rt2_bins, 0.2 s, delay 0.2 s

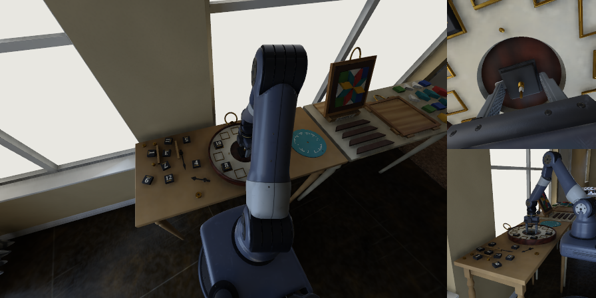R 453 -126 36, 0 1 -100, -100 1 0, 66. Base. Camera 10 131 734, 56 -18 -81, -30 -95 0

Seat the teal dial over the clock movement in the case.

0 131 114 147 128 128 112 102 128 128 128
